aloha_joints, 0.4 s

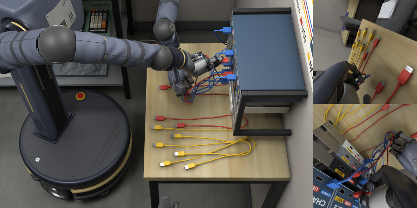R joints 130 9 -142 95 41 3 -72, 639 65 246, 70 71 -1, -15 13 -98, 0, tips 15 39 124, 16 56 126, 7 45 63, -10 42 56, -22 42 51. L joints 74 41 -91 115 39 -51 9, 536 64 44, 47 17 -87, -34 94 0, 16, tips 18 -25 106, 17 -69 107, 6 -44 74, -10 -40 66, -21 -39 60. Torso joints 646. Camera 886 -827 1394, -26 49 -84, 90 43 -3
[1.296, 0.713, -1.593, 2.005, 0.689, -0.890, 0.151, 0.17, 0.018, -0.025, 0.106, 0.017, -0.069, 0.107, 0.006, -0.044, 0.074, -0.010, -0.040, 0.066, -0.021, -0.039, 0.060, 2.274, 0.161, -2.484, 1.659, 0.716, 0.057, -1.260, 0.00, 0.015, 0.039, 0.124, 0.016, 0.056, 0.126, 0.007, 0.045, 0.063, -0.010, 0.042, 0.056, -0.022, 0.042, 0.051, 0.646]

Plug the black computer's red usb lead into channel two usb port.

[1.296, 0.715, -1.593, 2.005, 0.689, -0.889, 0.149, 0.17, 0.017, -0.025, 0.106, 0.017, -0.068, 0.108, 0.006, -0.043, 0.075, -0.010, -0.040, 0.066, -0.021, -0.039, 0.060, 2.282, 0.130, -2.508, 1.632, 0.720, 0.083, -1.246, 0.00, 0.020, 0.071, 0.107, 0.024, 0.022, 0.106, 0.007, 0.045, 0.063, -0.011, 0.042, 0.056, -0.022, 0.042, 0.051, 0.646]
